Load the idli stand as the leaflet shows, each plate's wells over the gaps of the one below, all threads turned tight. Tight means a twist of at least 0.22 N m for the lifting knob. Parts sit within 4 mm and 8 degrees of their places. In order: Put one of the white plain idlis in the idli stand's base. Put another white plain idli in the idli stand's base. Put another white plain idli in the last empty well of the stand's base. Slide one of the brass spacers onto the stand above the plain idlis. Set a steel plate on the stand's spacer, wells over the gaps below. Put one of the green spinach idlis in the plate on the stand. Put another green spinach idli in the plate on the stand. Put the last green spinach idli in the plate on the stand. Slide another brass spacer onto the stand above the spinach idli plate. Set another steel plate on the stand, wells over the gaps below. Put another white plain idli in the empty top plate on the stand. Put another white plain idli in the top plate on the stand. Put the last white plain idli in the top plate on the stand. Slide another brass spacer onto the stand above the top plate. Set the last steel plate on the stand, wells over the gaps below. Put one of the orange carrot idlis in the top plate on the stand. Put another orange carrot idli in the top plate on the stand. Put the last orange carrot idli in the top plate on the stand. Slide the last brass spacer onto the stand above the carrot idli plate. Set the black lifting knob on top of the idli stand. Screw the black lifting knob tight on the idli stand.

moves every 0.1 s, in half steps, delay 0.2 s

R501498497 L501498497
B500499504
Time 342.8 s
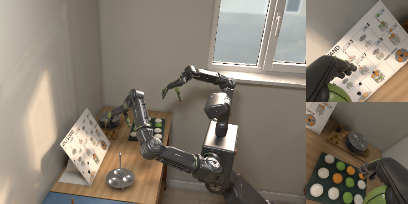C527 R537714698499600500405499531096t515488623i521606624m504606625r487607622l472604602e629692712 L459715611501600499595499469096t515512623i521394624m504394625r487393622l472396602e504705541

B500498513
B499496526
B499494538
B499492549
B499490558
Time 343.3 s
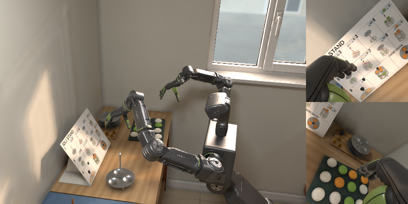C527 R531714695499600500403499526096t515488623i521606624m504606625r487607622l472604602e625692714 L459715604501600499597499474096t515512623i521394624m504394625r487393622l472396602e507705538

B499489566
B499488571
B499487574
B499487575
B499488573
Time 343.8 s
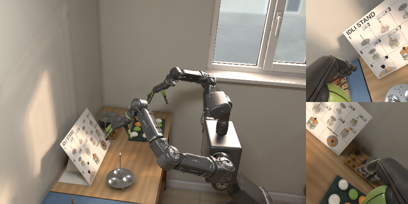C527 R509714679499600500400499499096t515488623i521606624m504606625r487607622l472604602e592692722 L464715571501600500600499501096t515512623i521394624m504394625r487393622l472396602e529705520

B499489569
B499490562
B499491554
B499493544
B499495533
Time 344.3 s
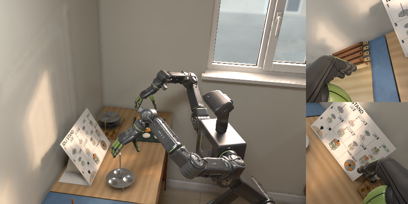C527 R493714658499600499404499474096t515488623i521606624m504606625r487607622l472604602e562692720 L476715543501600500597499526096t515512623i521394624m504394625r487393622l472396602e552705509

B499496520
B500498508
hold
hold
hold
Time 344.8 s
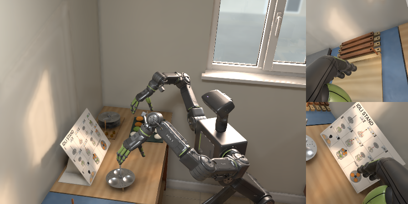C527 R489714652499600499406499467096t515488623i521606624m504606625r487607622l472604602e554692719 L480715536501600500594499533096t515512623i521394624m504394625r487393622l472396602e559705507

hold
hold
hold
R503488499e500492500 L503490499e500492500
R503474499e500476500 L503474499e500476500
R503460497e500462500 L503460499e500462500
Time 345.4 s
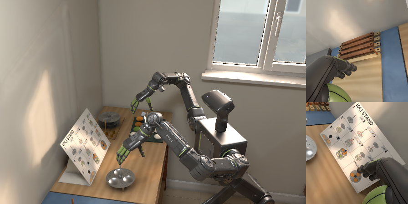C527 R489714652499600499406499467096t515488623i521606624m504606625r487607622l472604602e555692719 L480715536501600500595499533096t515512623i521394624m504394625r487393622l472396602e559705507

R503448497e501454498 L504450499e499454502
R504444499e501452496 L505444497e499452504
R504448499e501454498 L503448497e499454504
R504454499e500458500 L503456499e500458500
R503460499e500460500 L503460499e500460500
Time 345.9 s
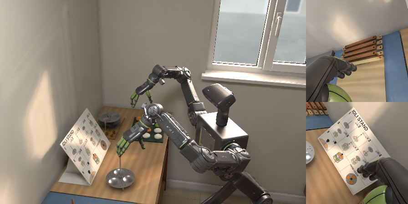C527 R489702652499600499406499467096t515488623i521606624m504606625r487607622l472604602e555682718 L480702536501600500595499533096t515512623i521394624m504394625r487393622l472396602e558694508

R503462499e500462500 L503462499e500462500
R503460497e500462500 L503462499e500462500
R505468497e499466504 L504468499e499466496
R504484499e499478504 L505482497e500480494
R503494499e499494502
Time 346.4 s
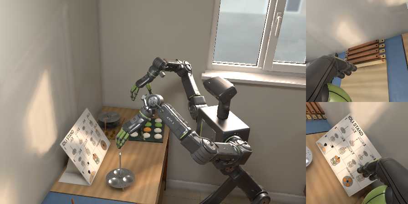C527 R489691652499600499406499467096t515488623i521606624m504606625r487607622l472604602e555671718 L480692536501600500595499533096t515512623i521394624m504394625r487393622l472396602e559683508

L503500499
hold
hold
E499500
E486502
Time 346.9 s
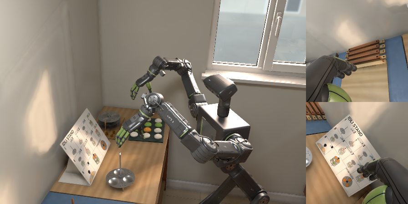C527 R489690652499600499406499467096t515488623i521606624m504606625r487607622l472604602e555668719 L480691536501600500595499533096t515512623i521394624m504394625r487393622l472396602e559681507

E458505
E425510
E400513
E392514
E405512
E434509
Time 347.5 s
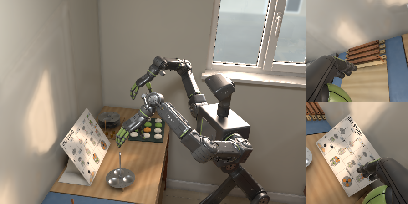C527 R489690652499600499406499467096t515488623i521606624m504606625r487607622l472604602e555668719 L480691536501600500595499533096t515512623i521394624m504394625r487393622l472396602e559681507

hold
hold
hold
hold
hold
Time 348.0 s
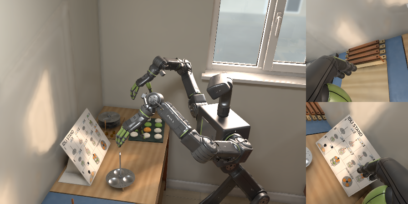C527 R489690652499600499406499467096t515488623i521606624m504606625r487607622l472604602e555668719 L480691536501600500595499533096t515512623i521394624m504394625r487393622l472396602e559681507

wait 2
Rm500497500
Ri498500500m500480498r500487501l500497502
Ri496500500m501453483r500460494l502476507
Ri495500500m502445459r502440468l506444494
Rm502462455r503450451l507440465
Ri498500500m501486468r503477455l504464454
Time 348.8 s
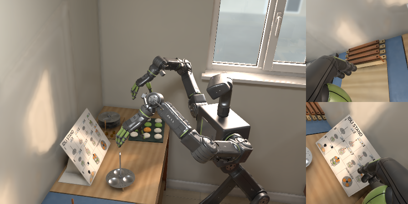C527 R489690652499600499406499467090t515488623i519606624m504581621r487589622l472597606e555668719 L480691536501600500595499533096t515512623i521394624m504394625r487393622l472396602e559681507

Rl501492468
Rl500501486
Rr500500497l501501494
R503498497
R505500494498500499500
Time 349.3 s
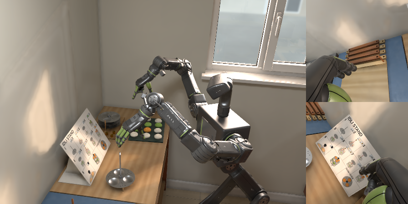C527 R489690652499600499406499467072t515488623i515605624m506544575r490540568l478539562e555668719 L480691536501600500595499533096t515512623i521394624m504394625r487393622l472396602e559681507

R507504489493500496500e502500501
R509508483485502492500e505500503
R511510476480504489500e505500503
R512512471475506487500e505500503
R515512466470506484500e507500504
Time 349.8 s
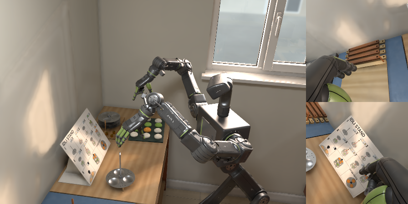C527 R490691650503600493405500468072t515488623i515606624m506544575r490540567l479539559e555668719 L480691536501600500595499533096t515512623i521394624m504394625r487393622l472396602e559681507

R516510464463510480500e510502505
R515508460457514475500e512502505
R515502458452516473500e512504505
R511496459447522468500e514504506
R504490463441528463500e515504508
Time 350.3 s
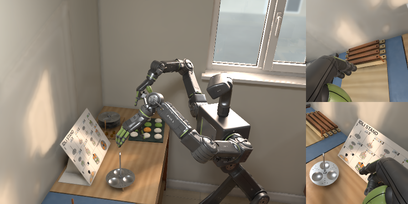C527 R494695639518591462404509474072t515488623i515606624m506544575r490540567l479539559e558668720 L480691536501600500595499533096t515512623i521394624m504394625r487393622l472396602e559681507

R495482470438534460500e515504508
R484476480435540457500e517506509
R471472492430546454500e519508509
R455472511426554449500e519508509
R441478534425560445500e522510510
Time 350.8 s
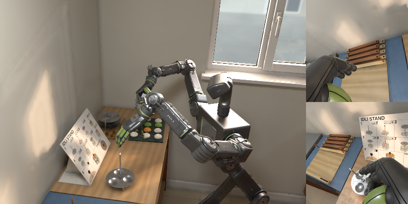C527 R493690629525546415406534490072t515488623i515606624m506544575r490540567l479539559e562669722 L480691536501600500595499533096t515512623i521394624m504394625r487393622l472396602e559681507

R428488559423566444500e522510510
R421506586421572440500e522510510
R423530613422578436500e524512510
R432560635422584436500e524514510
R448588655422590436500
